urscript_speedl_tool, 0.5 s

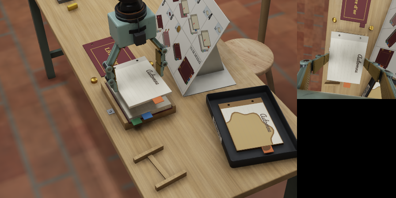R -87 1016 1184, 1 100 -1, 91 0 42, 143. Camera 1130, -3 68 73, 100 5 0

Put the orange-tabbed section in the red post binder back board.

speedl(in_tool([0.020, 0.004, 0.046, 0.00, -0.01, 0.02]), a=5)
rq_move(65)
